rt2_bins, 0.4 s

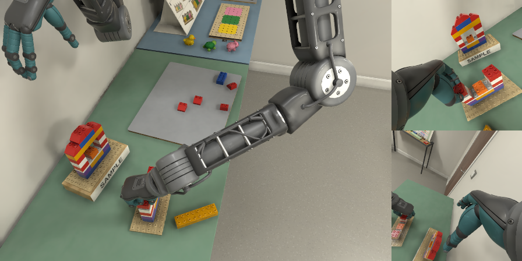R 380 -85 475, 0 0 -100, 100 0 0, 96, tips 15 -12 123, 21 106 124, 4 106 125, -13 107 122. L 431 109 119, 1 0 -100, -34 94 -1, 25, tips 15 -27 124, 23 -67 125, 7 -67 125, -11 -43 56. Base. Camera 653 391 800, -56 -31 -77, -47 88 0

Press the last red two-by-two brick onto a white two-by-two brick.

0 128 128 128 128 128 128 0 128 128 128 128 128 128 128 128 128 128 128 128 128 129 124 130 127 128 227 128 128 128 128 128 128 128 128 128 128 128 128 128 128 128
